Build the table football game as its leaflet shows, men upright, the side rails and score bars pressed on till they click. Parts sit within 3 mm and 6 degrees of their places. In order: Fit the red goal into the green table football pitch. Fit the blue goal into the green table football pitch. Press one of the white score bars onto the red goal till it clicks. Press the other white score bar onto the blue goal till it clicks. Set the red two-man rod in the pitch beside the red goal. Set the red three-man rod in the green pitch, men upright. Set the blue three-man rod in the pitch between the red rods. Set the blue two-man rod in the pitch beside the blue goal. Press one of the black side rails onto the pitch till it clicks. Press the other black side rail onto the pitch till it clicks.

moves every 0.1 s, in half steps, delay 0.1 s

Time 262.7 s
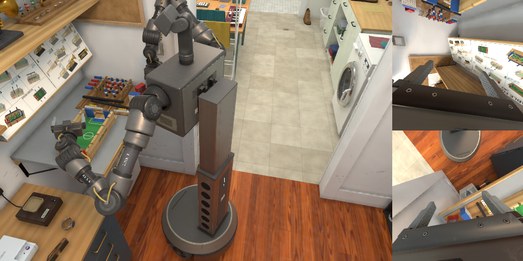C544 R436732582500600500445500417110e460617618 L346712491469507595405489470110e414730389

hold
R500494500 L500494500
R500480500e502480500 L500480500e500482500
R500462500e502464500 L502462500e500464500
R502452500e502454500 L502450500e500452500
R502454500e500454500 L502452500e500454500
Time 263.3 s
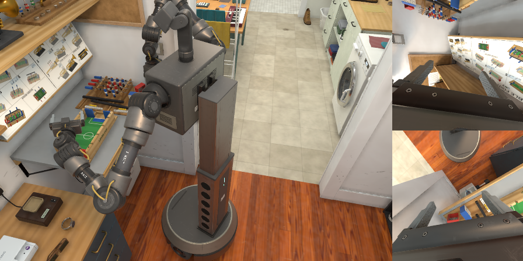C544 R436726582500600500445500417110e461613618 L346707491469507595405489470110e414726389

R502462500e494460501 L500460500e502458500
R500480500e494476501 L500480500e504474501
hold
hold
hold
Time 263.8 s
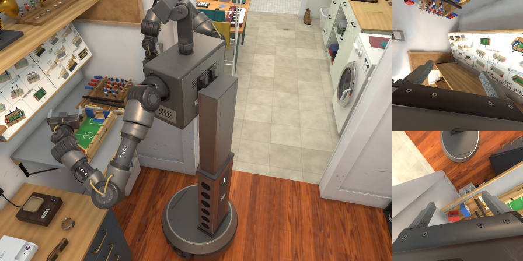C544 R436720582500600500445500417110e460606618 L346700491469507595405489470110e415718389

hold
L487516487497496495500
L470538472493492488500
L453562454487488478500
L446578440486486474500
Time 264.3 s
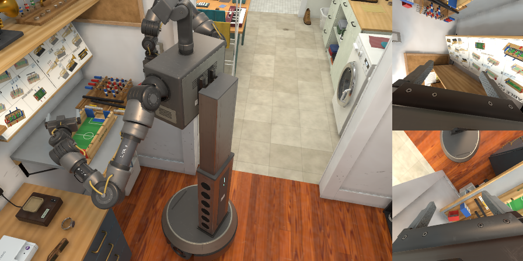C544 R436720582500600500445500417110e460605618 L342705488466512593406493467110e415717389

L445588429485484470500
L452588425483484469500
L459586422483482469500
L466588418483482469500
L473588414485482468500
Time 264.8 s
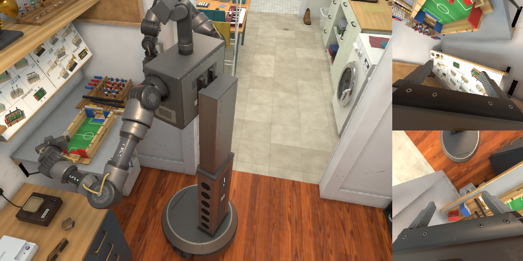C544 R436720582500600500445500417110e460605618 L330727469460534585412512453110e415711384

L480586411485482470500
L487586408483480467500
L493582406483480467500
L500580403485480468500
L508576403485480468500
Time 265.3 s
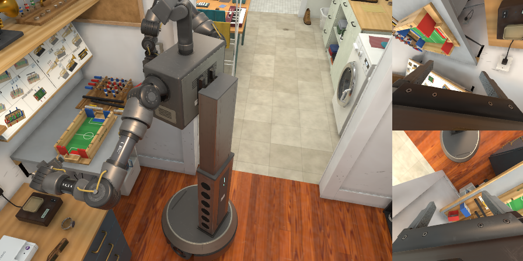C544 R436720581500600500445500417110e460605618 L326749445460556572427528438110e415705381

L517576401483480467500
L522572398483480467500
L530570398485480468500
L538566400485480468500
L544562400483480467500
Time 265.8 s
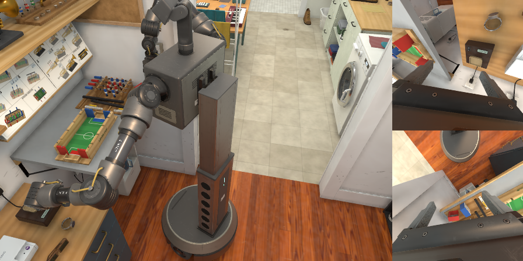C544 R436720582500600500445500417110e460605618 L332768420467575558449537423110e414699378

L550556401483480467500
L558552401483478467500
L564548402483478467500e501488496
L570544404481480469500e501490496
L575540407481482469500
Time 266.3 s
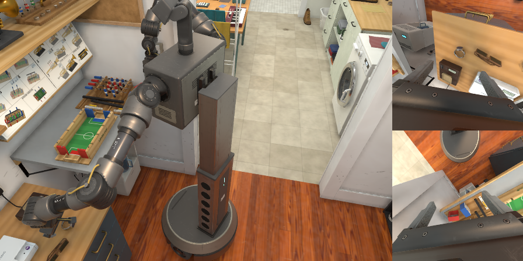C544 R436720582500600500445500417110e460605618 L346781395482589541475536410110e414694376

L581534410481482469500
L587530412479482468500
L590526414479484468500
L595524418479486468500
L599520421477490468500
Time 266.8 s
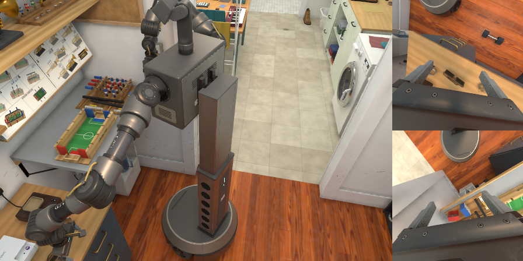C544 R436720582500600500445500417110e460605618 L367790372503597524498524403110e414690375

L602518425476492470500
L607516431474496469500
L612516436474500469500e515506497
L612514444476504470500
L611516456480508471500
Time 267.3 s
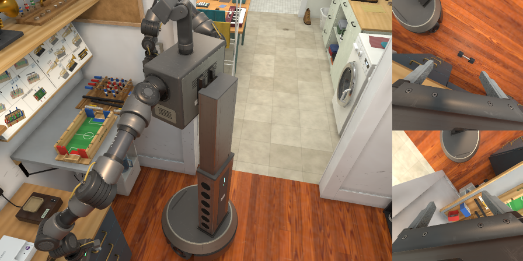C544 R436720582500600500445500417110e460605618 L394794354528596504506502400110e415689374

L593516471483510475500
L570512484490510483500
L539506493494506490500
L517502498
hold
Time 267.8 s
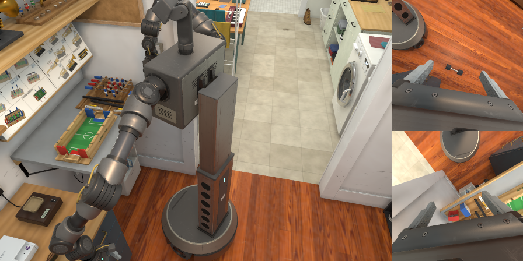C544 R436720581500600500445500417110e460605618 L413797348543590492499491400110e419691374

hold
hold
L500500500 B500500502
B499500506
B498500514
B496500522
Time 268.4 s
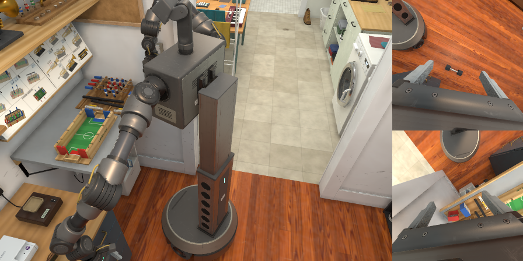C544 R436720581500600500445500416110e459605618 L414797348543590492500491400110e420691373

R500498498 L503500497 B495500530
B493500536
B492500544
L502500500 B491500550
B491500556
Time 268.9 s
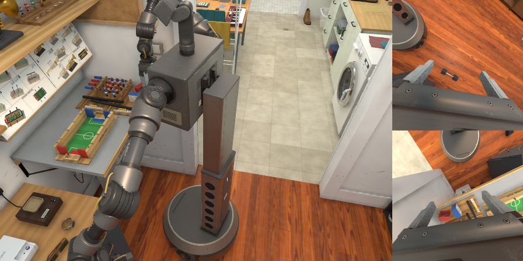C544 R430720573500600500455500411110e450605611 L434797338544590497511491401110e438691364

R500500500 L502500500 B490499561
L502500500 B488499567
R500500498 B487499571
L504500499 B487499575
B486499580
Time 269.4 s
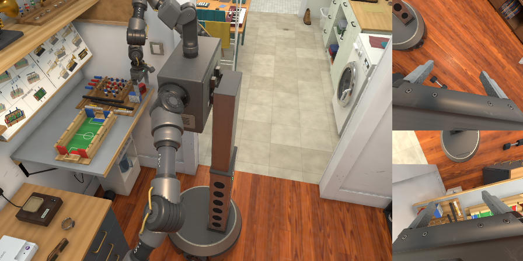C544 R421720554500600500476500403110e432605596 L479797326544590507532491406110e476691352

B486499583
B485499585
B485499587
B485499588
B485499589
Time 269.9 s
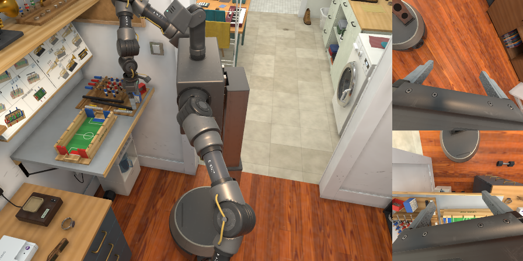C544 R417720526500600500506500400110e415605570 L540797326540590519559491420110e529691350

B485499588
B484499588
B485499586
B485499585
B486499582
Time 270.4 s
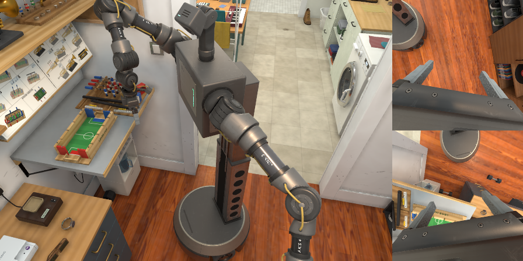C544 R422720497500600500536500407110e406605538 L601797345532590531581491442110e583691365

B486499578
B487499575
B488499570
B489499565
L498498500 B490499558
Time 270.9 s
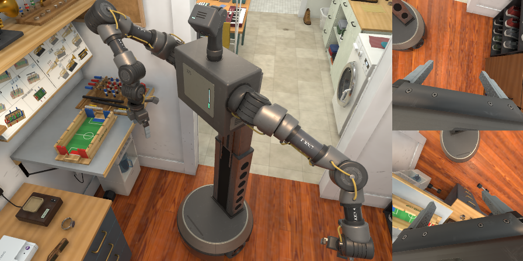C544 R433720474500600500561500421110e407605509 L647797377522590538594491467110e625691392

B490499552
R498500501 B491499546
L498500500 B493499539
B495499533
B496499525
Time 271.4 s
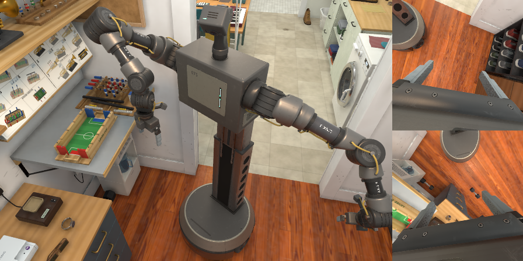C544 R444720462500600500574500433110e412605491 L672797405515590541598491484110e647691415

B497499518
R498500501 L497498497 B498500511
R497500503
hold
hold
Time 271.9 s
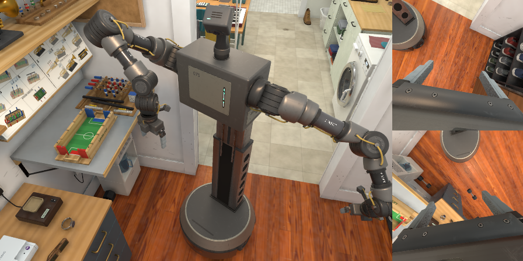C544 R448720458500600500578500437110e414605485 L678797414512590542599491490110e653691423

hold
hold
hold
R517488496502498492500
R535476492502496482500
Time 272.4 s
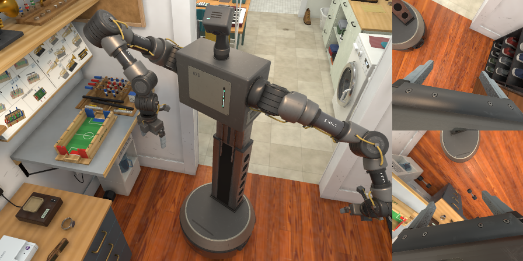C544 R448720458500600500578500437110e414605485 L678797414512590542599491490110e653691423

R550458487503494472500
R559444487504492466500
R563428486503490462500
R562420488501488459500e471496543
R559412493501486461500
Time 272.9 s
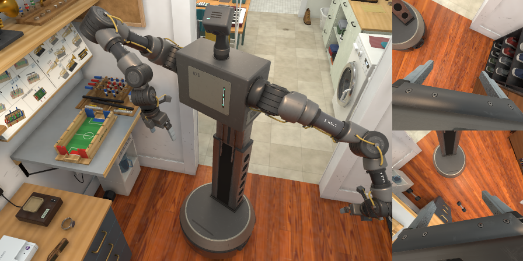C544 R462706455527596504579480443110e408605493 L678797414512590542599491490110e653691423

R554406498501484463500
R547396503499482463500
R541390510497482462500
R533388516494482464500e469508552
R527384523494480466500e472508551
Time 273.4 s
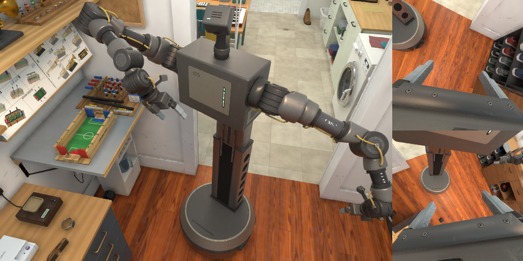C544 R474681456555583509576454455110e401605504 L678797414512590542599491490110e653691423

R523382532493476468500e474510549
R517386539492476471500
R512390546492476473500
R506390553489474477500
R500394562489472479500
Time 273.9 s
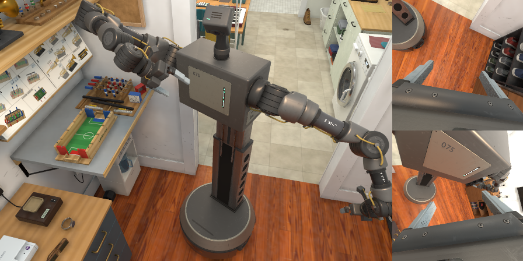C544 R479652465572568516569433474110e394607517 L678797414512590542599491490110e653691423

R496398569486470482500
R495406575485470486500
R493412583484470490500
R491420588483470492500e482520524
R487428591482470496500e484522517
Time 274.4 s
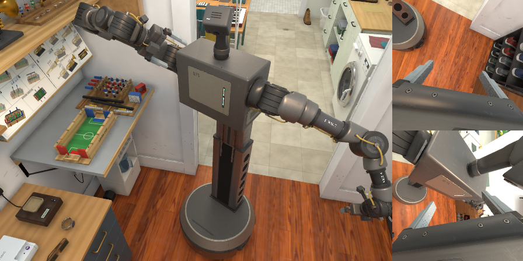C544 R477627483574562526564423501110e389612526 L678797414512590542599491490110e653691423

R485436597480468499500
R484444601477470503500
R487456600474472506500
R487468600471472508500
R489478598470474507500
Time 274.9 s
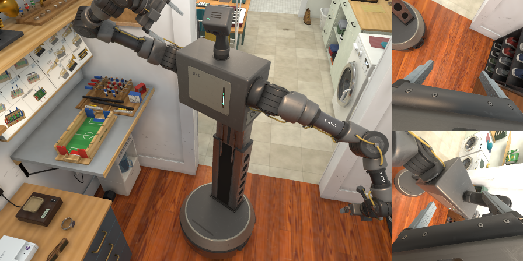C544 R474613508565570530562429534110e385617529 L678797414512590542599491490110e653691423

R490486594470476507500
R490494592468478507500
R490500592468478505500
R492508593469478501500
R494514593470476497500
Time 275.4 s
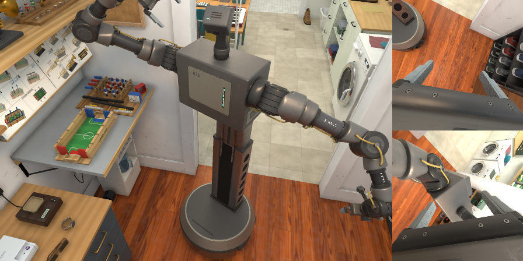C544 R471611532555581519556447564110e385619524 L678797414512590542599491490110e653691423

R492520595471474493500
R487526598473470492500
R478532600478468489500
R472538600484466488500
R463544594488464489500
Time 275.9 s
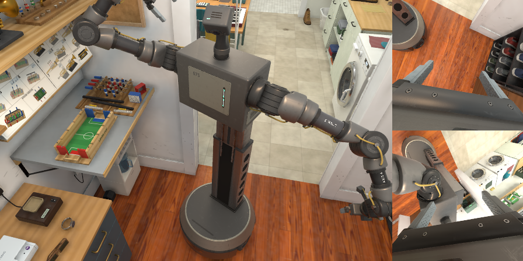C544 R467617556558581511535463586110e386619515 L678797414512590542599491490110e653691423

R454550592492460492500
R443556585496458493500
R436560579497458495500
R427564573499458498500
R419566565500458502500
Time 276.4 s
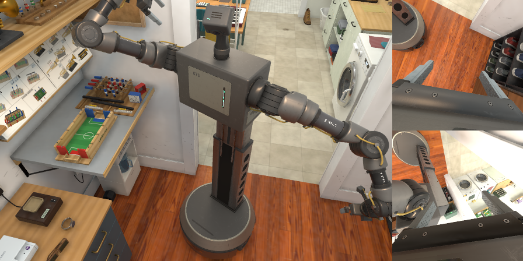C544 R454631577558577524502469595110e390619505 L678797414512590542599491490110e653691423

R413570555499456504500
R411572547499458506500
R409576538499458506500
R406578531498458508500
R405580521498460510500
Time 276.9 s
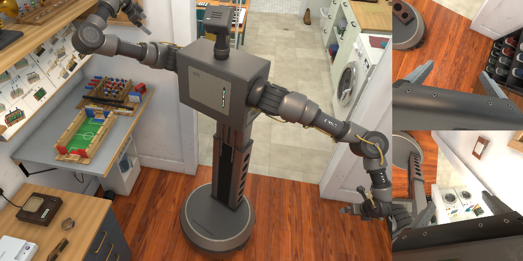C544 R433649589545579541469471591110e392620499 L678797414512590542599491490110e653691423

R402582514495460511500
R406582507493462511500
R407584501493462511500
R409588493491462510500
R413588488491462512500
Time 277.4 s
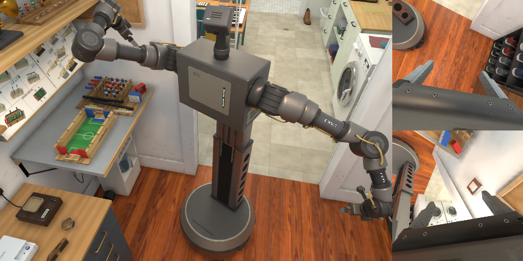C544 R409670591525584548443473577110e391626495 L678797414512590542599491490110e653691423

R416590482491464512500
R419592479489464512500
R422594475489464512500
R426596472489462512500
R431596469489462512500
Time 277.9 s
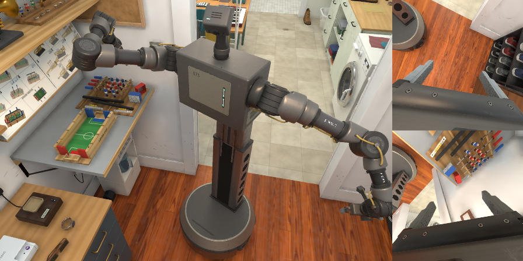C544 R389693586503590544423474559110e388634494 L678797414512590542599491490110e653691423

R436600468489462512500
R440602467489464512500
R446604467489462512500e485536511
R452604468491462512500e487526513
R460600470493464513500e486532517
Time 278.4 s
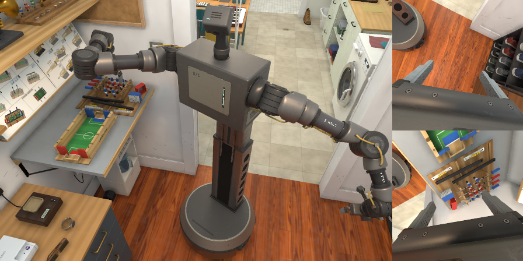C544 R375719578483593532410472534110e384646495 L678797414512590542599491490110e653691423

R471582477495468511500e485540519
R479560483496476509500e488536518
R488534491497486505500
R495514495
hold
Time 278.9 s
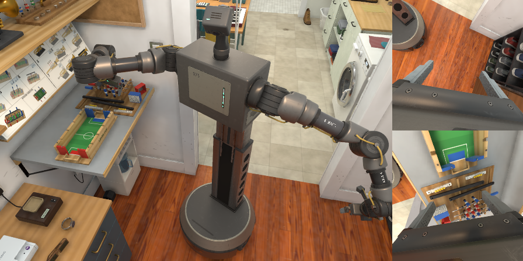C544 R369736573471593524407467516110e381654499 L678797414512590542599491490110e653691423

hold
hold
hold
R511506521497508503472
R523510540495516505500
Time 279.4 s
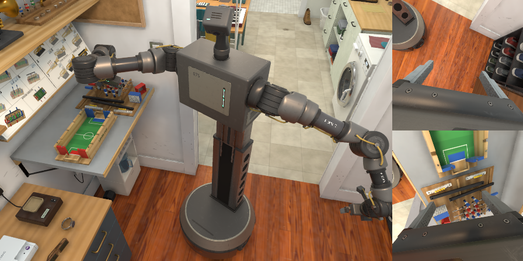C544 R369736573471593523407467517110e381654499 L678797414512590542599491490110e653691423

R530512548490526508500
R525510543487532511500
R524510539487536513500e482490568
R522508536487536511500e486472567
R523508534487536511500e489472565
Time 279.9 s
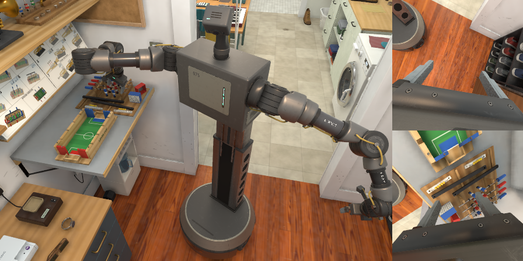C544 R375738584469592522418462543082e376653514 L678797414512590542599491490110e653691423

R522510536488538509500e492488562
R524510539488538509500
R524510539488536509500
R524510539489538510500
R524510539489538510500
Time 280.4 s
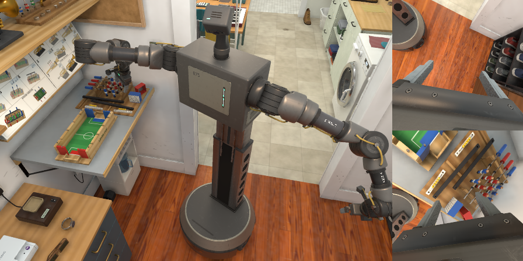C544 R381741593468592523440462571082e374650531 L678797414512590542599491490110e653691423

R524508539489536510500
R526508539490536508500
R526510539488538507500
R524510539488538507500
R524510539488538507500
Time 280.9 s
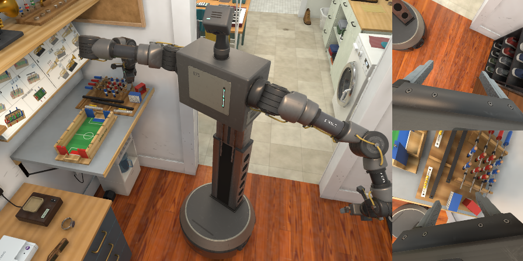C544 R388743603469592524470467589082e373652544 L678797414512590542599491490110e653691423

R524510539490538508500
R524510537490538508500
R524508537488538509500e511494556
R524510537486536509500e516484563
R526512539486536507500e515492557
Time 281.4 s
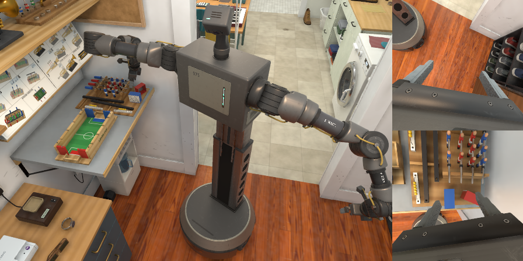C544 R393746613470592525504476597082e375653557 L678797414512590542599491490110e653691423

R522514536486536507500
R520514536486536509500
R519516533486536509500
R517520533486536509500
R516528537484536508500
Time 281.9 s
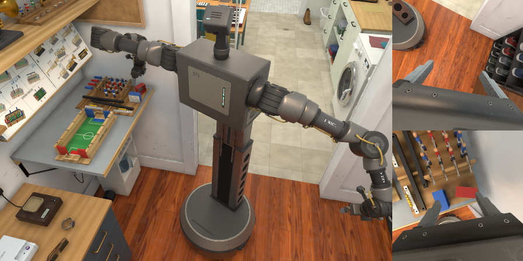C544 R399750622471593522536489593082e379654571 L678797414512590542599491490110e653691423

R513536540484532507500
R506542534491522504500
R498544524495510503500
R495530511
R497512505
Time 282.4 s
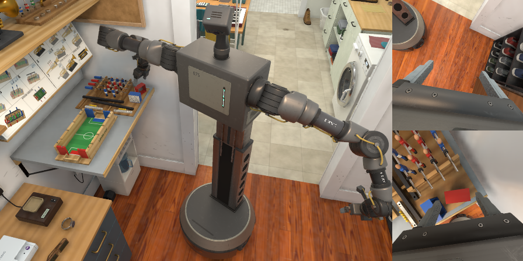C544 R401759630471594518554500584082e384658583 L678797414512590542599491490110e653691423

hold
R502500500
hold
hold
hold
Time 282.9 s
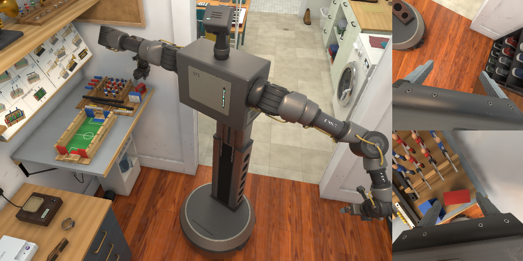C544 R401760630471594518554500584082e384659584 L678797414512590542599491490110e653691423

R491518502500508498500
R485536505500516498500
R480546506
R486542509500506500500
R492530508
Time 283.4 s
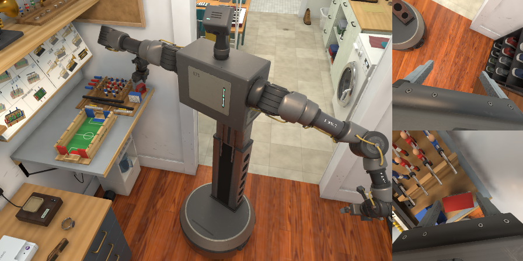C544 R398767631473594521560500580082e384659584 L678797414512590542599491490110e653691423

R497516503
hold
hold
hold
R500500500500500500482
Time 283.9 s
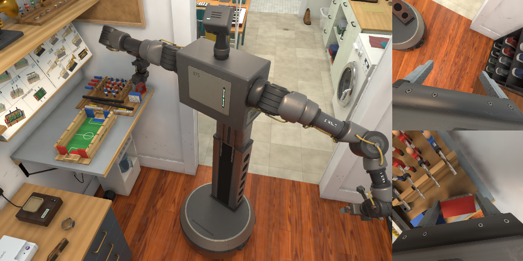C544 R397770632473594521560500580082e385660586 L678797414512590542599491490110e653691423

hold
hold
hold
hold
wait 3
R500476502
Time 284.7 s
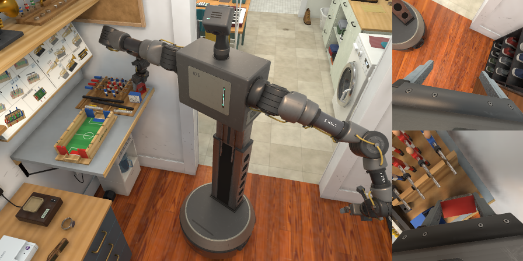C544 R397770632473594521560500580069e385660586 L678797414512590542599491490110e653691423

R498448500
R496418493500498500500
R492402480500496500500
R480408456502486500500
R466428428504478501500
